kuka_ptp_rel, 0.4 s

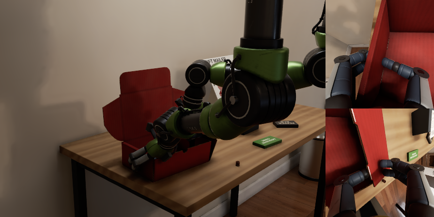R joints -29 -1 92 -2 -79 124, 441 -112 89, 10 -58 -81, -18 -81 56, 4, tips 0 -11 130, 12 8 129, -12 12 130. L joints -17 -9 81 27 -33 70, 511 122 22, 68 25 -69, 3 -95 -31, 3, tips 0 11 124, 12 -10 130, -12 -7 131. Torso joints 777. Base. Camera -264 811 501, 67 -69 -27, -72 -70 1

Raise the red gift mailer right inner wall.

R: PTP_REL {A1 1.58, A2 -1.15, A3 1.40, A4 1.81, A5 0.53, A6 -2.08}
R: GRIP(15.5)
R: SET_thumb({thumb_x 0.0, thumb_y -12.4, thumb_z 3.1})
R: SET_index({index_x 0.0, index_y 11.1, index_z 1.8})
R: SET_middle({middle_x 0.0, middle_y 13.2, middle_z 2.6})
L: GRIP(0.0)
